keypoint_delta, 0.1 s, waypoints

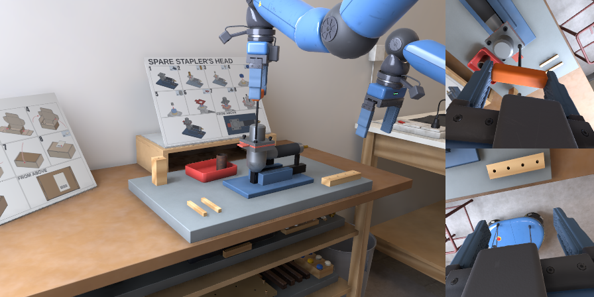R 406 216 1001, -11 98 17, 84 0 55, 94. L 91 121 977, 0 100 0, -25 0 -97, 75. Base. Camera 419, 1 27 96, 100 -2 0

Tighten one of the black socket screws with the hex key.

R499500500501500501502500500 L500500501572500521429500478 B500500500
